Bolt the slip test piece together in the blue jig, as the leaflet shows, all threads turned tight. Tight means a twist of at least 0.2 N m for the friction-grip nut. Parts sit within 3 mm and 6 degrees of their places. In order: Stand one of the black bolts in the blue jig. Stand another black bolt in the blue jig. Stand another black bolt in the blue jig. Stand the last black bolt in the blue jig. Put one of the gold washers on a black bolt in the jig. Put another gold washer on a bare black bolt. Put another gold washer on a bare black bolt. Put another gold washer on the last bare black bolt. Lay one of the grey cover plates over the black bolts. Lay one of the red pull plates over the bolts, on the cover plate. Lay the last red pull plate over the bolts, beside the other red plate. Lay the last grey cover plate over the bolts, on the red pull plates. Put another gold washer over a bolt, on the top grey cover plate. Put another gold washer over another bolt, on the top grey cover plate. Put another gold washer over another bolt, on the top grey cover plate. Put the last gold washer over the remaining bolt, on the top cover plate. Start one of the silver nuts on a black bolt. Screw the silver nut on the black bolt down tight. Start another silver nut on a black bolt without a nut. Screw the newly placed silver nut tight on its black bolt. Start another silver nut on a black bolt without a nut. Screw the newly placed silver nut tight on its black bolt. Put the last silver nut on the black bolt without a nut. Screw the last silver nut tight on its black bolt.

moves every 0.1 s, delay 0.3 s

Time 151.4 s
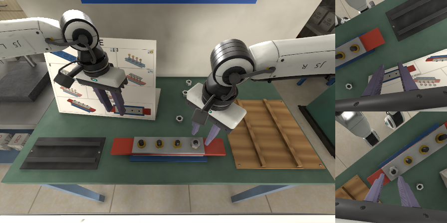C553 R529603300500600500429500570039e603523288 L457600323500600500405500530040e394527283 E500553

R526499511500448500500e517502486
R526499511501448500500e516504486 L502500500
R526499511501448500500e515504486 L513502502
R525499511500448499500e514501487 L527504504
R526499511500448499500e511500488 L542506505
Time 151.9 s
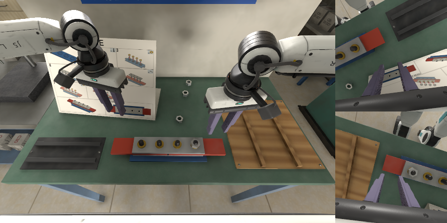C553 R542603305499600500401499485039e613524280 L457600323500600500405500530040e394527283 E500553

R526499511500448500500 L551507507
R526499511500448500500 L555507507
R525499511500448500500 L556508508
R525498512500448500500 L556510508
R525498511500448500500 L554514507
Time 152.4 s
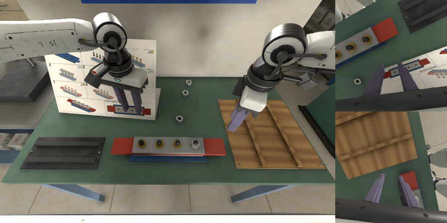C553 R556602311500600500456500410039e621525273 L471602325499600500405500530040e408528291 E500553

R526499511500448499500e507500491 L550521507
R526499511501449499500e507498490 L544527507
R524499511501450500500e506499491 L534525506
R522499510500454500500 L523518504
R517498508500464500500 L511509502
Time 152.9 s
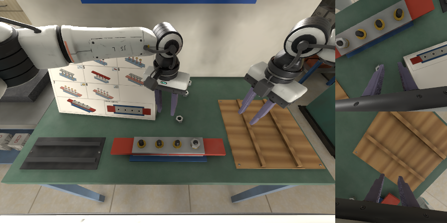C553 R571601318500600499557500418039e626528267 L503610329499600499405499530040e436533299 E500553

R512499505500475499500 L503503501
R506500502500487499500
hold
R500500500
R500500500500500500500
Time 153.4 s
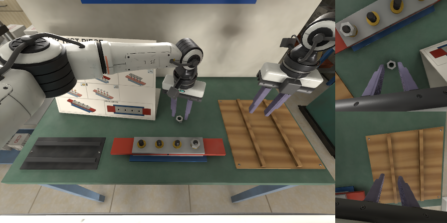C553 R581601323499600500597501474039e628528264 L514618331499600500405499530040e448538299 E500553

hold
hold
L499508500
L499515501500501500500
L500517501
L500515500500501499460
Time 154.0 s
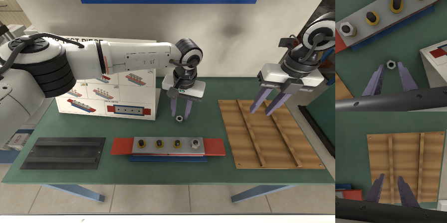C553 R582601323500600500598500482039e628528264 L514618331500600500405500530040e448538299 E500553

L500509499
L500503500500500500500
hold
hold
hold
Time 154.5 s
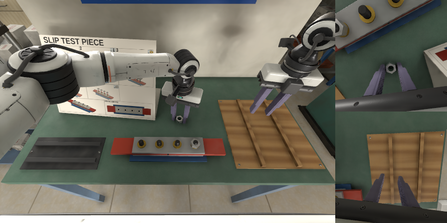C553 R582601323500600500598500482039e628528264 L514625331500600500405500531027e448542299 E500553

L500498500
L500490500
L499482500500499500500
L496480496500497500500
L491481491500494500500
L482482482500487500500
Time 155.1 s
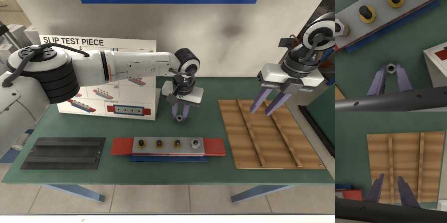C553 R582601323500600500598500482039e628528264 L514624331500600500405500531026e448541299 E500553

L473483474499480500500
Re500499500 L465482467499475500500e457483496
L462480463499472500500
L462480464499473501500
L466482468498476501500
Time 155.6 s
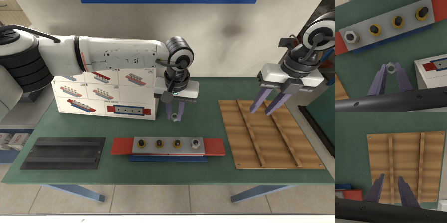C553 R582601323500600500598500482039e628528264 L507613324500600501401500513026e436534299 E500553

L474488475498481501500
L481492481499486500500
L483496482499487500500
L481499482499486501500
L484504486500489501500
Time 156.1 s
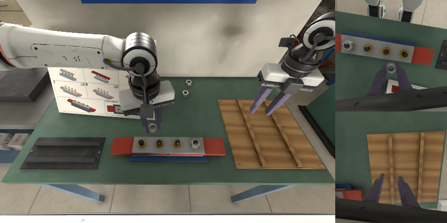C553 R582600323500600500598500482039e628527264 L490604308500600501404501470026e415526294 E500553

L490507491500493500500
L496506495
hold
hold
hold
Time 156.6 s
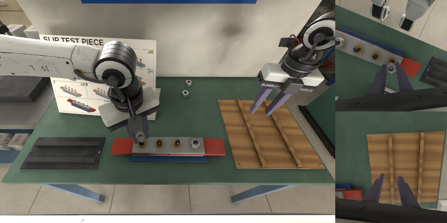C553 R582600323500600500598500482039e628527264 L480604299500600500414500449026e406526290 E500553

L500506500
L500511500
L500513500
L500512500
L500507500
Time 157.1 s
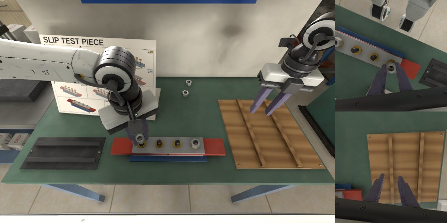C553 R582600323500600500598500482039e628527264 L480606298500600500414500448026e406527290 E500553

L500502500
hold
hold
L500501500500523500500
L500501500500547501500e501497501
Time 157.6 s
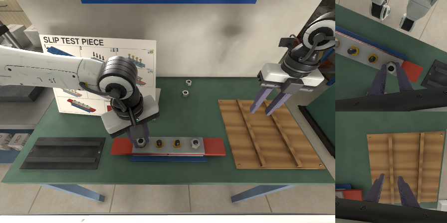C553 R582600323500600500598500482039e628527264 L480610298500600500414500448026e406530291 E500553

L500501500500556501500
L499501500500557500500
L499501500500556500500
L499501500500556500500e501497500
L500501501500557501500
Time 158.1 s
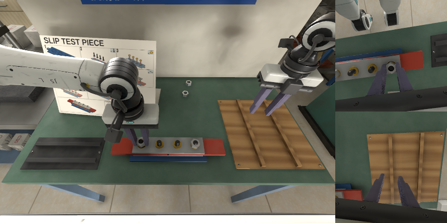C553 R582601323500600500598500482039e628528264 L480611298500600500401500511026e407529291 E500553

L500501501501557501500
L499501501501556500500
L499501501500556500500
L500501501500557500500e500496500
L500501501501557500500
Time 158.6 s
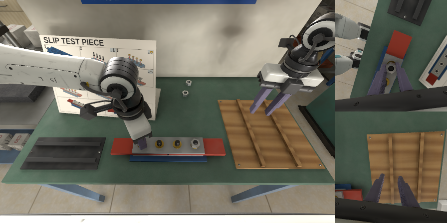C553 R582601323500600500598500482039e628527264 L480611298500600500461500592026e407529291 E500553

L500501501501557500500
L500501501501556500500
L500501501500556500500
L500500501500557500500
L500500501501557500500e500497500
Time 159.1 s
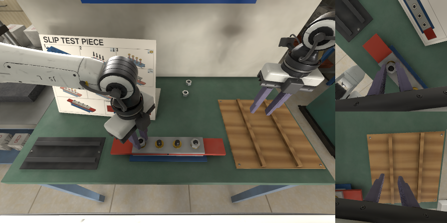C553 R582600323500600500598500482039e628527264 L480610298500600500561500579026e407528291 E500553

L500500501501556500500
L500500501500556500500
L500500501500557500500
L500500501500557500500
L500500500500553500512e501496500
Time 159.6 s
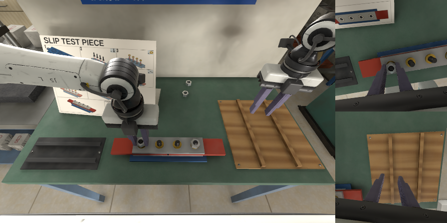C553 R582601323500600500598500482039e628527264 L480611298500600500599500486026e407528291 E500553

L500500500500533500500
hold
hold
L500500500500496500500
L500500500500476500500
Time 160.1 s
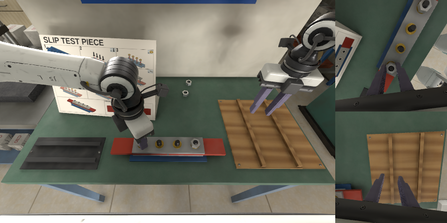C553 R582601323500600500598500482039e628527264 L480611298500600500557500418038e407527291 E500553

L500501500500454500500
L500501500500444500500
L500500500500442500500
L500499500500442500500e500499500
L500500500500442500500
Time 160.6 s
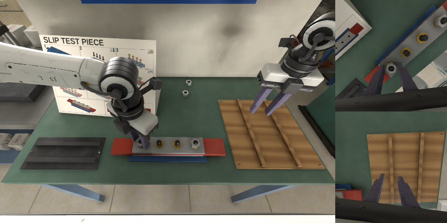C553 R582601323500600500598500482039e628527264 L480611298500600500587500451038e407527291 E500553

L500500500500441500500
L500500500500441500500e500500500
L500500500500442500500
L500500499500442500500
L500500500500442500500
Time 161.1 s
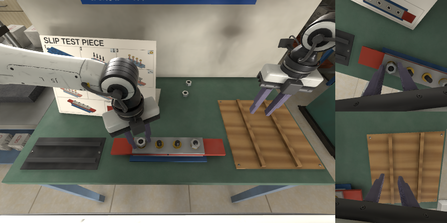C553 R582601323500600500598500482039e628528264 L480611298500600500584500555038e407529291 E500553

L500500500500442500500e498498499
L500500500500442500500
L500500500500442500500
L500500500501442500500
L500501500500442500500
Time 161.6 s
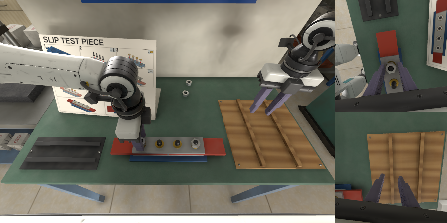C553 R582600323500600500598500482039e628527264 L480610298500600500490500600038e407527291 E500553

L500500500500442500500
L500500500500441500500e499499500
L500500500500442500500
L500500500500442500500
L500500500500442500500
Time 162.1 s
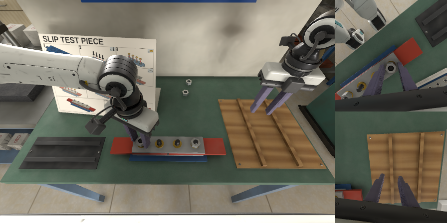C553 R582600323500600500598500482039e628527264 L480610298500600500407500537038e406529291 E500553

L500500500500442500500e500499500
L500500500500442500500
L500500500500446500462
L500500499500466500500
L500500500500487500500
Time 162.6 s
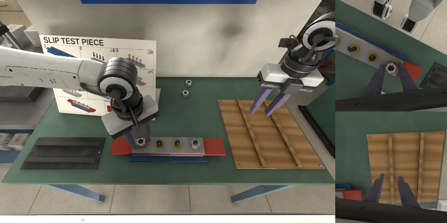C553 R582601323500600500598500482039e628527264 L480611298500600500424500435038e406530291 E500553

hold
hold
hold
L500500500500504500500
L500500500500525500500
L500500500500547500500e501497500
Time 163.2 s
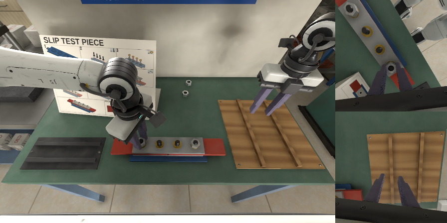C553 R582601323500600500598500482039e628527264 L480611298500600500457500410027e406530291 E500553

L500500500500556500500
L500500500500557500500
L500500500500558500500
L500500500500559500500e500496500
R500500500 L500500500500558500500
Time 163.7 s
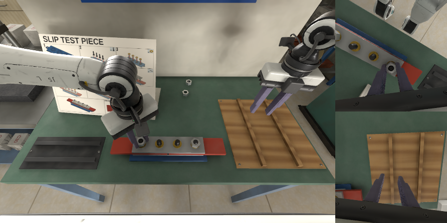C553 R582600323500600500598500482039e628527264 L480610298500600500415500447026e406529291 E500553

L500500500500558500500
L500500500500558500500
L500500500501559500500e500496500
L500500500501559500500
L500500501500558500500
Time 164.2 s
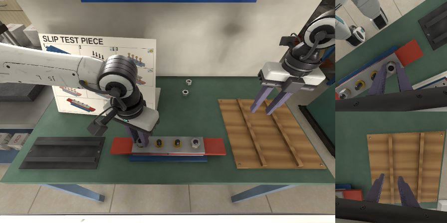C553 R582600323500600500598500482039e628527264 L480610298500600500414500551026e407528291 E500553

L500500501500558500500
L500500501501558500500
L500500501501558500500e499497500
L500500501500558500500
L500500501500558500500
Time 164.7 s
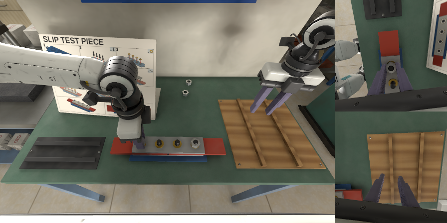C553 R582600323500600500598500482039e628527264 L480610298500600499506501600026e407528291 E500553

L500500501501559500500
L500500501501559500500e501496500
L500500501500558500500
L500500501500558500500
L500500501500558499500
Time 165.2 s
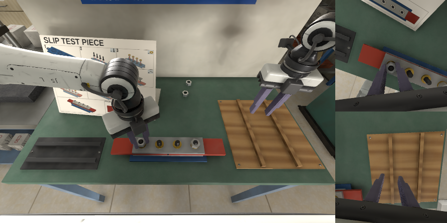C553 R582601323500600500598500482039e628527264 L480611298500600500586500551026e407529291 E500553

L500500501500558499500
L500500501501554500512e500497500
L501500501501534500500
L501500501500513500500
hold
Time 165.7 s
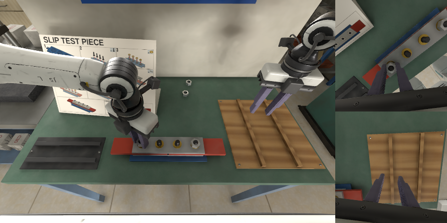C553 R582600323500600500598500482039e628527264 L480611298500600500579500438026e407528291 E500553

hold
hold
hold
L499500500500475500500
L499500500500451500500
L500500500500443500500
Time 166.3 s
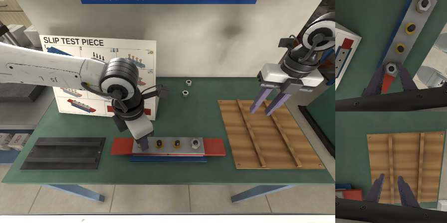C553 R582601323500600500598500482039e628527264 L480611299500600500556500417038e407527291 E500553

L501500500500442500500e499499500
L501500500500442500500
L500500500500442500500
L500500500500442500500
L500500500500441500500e500499500
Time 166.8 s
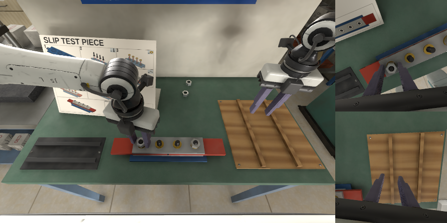C553 R582601323500600500598500482039e628527264 L480611298500600500598500482038e407528291 E500553

L500500500500441500500
L500500500500442500500
L500500500500442500500
L500500500500442500500e500499500
L500500500500442500500
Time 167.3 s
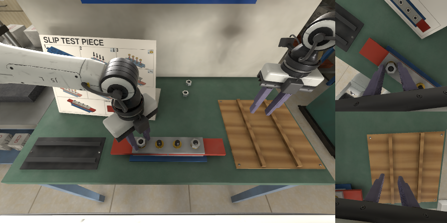C553 R582600323500600500598500482039e628527264 L480611298500600500561500579038e407528291 E500553

L500500500500442500500
L500500500500442500500
L500500500501442500500
L500500500501442500500e501499500
L500500500500442500500
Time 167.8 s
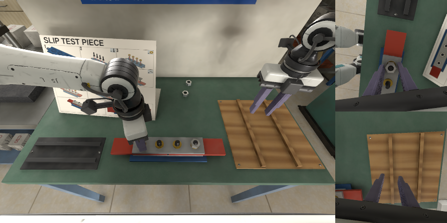C553 R582601323500600500598500482039e628527264 L480611298500600500459500591038e407529291 E500553

L500500500500442500500
L499500500500441500500
L500500499500441500500e499499500
L500500500500442500500
L501500500500442500500
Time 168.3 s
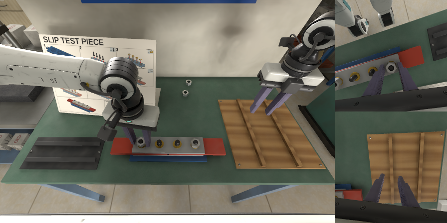C553 R582600323500600500598500482039e628527264 L480611299500600500400500506038e407529291 E500553

L500500500500446500462
L500500500500466500500
L500500500500488500500
hold
L500500500500500500500
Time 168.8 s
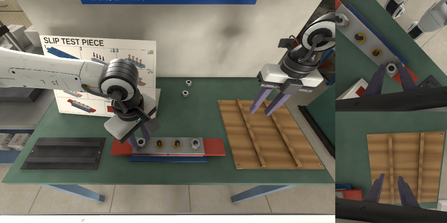C553 R582601323500600500598500482039e628527264 L480611298500600500447500415038e406531291 E500553

hold
L500500500500504500500
L500500500500524500500e500495500
L500500500500546500500
L500500500500556500500
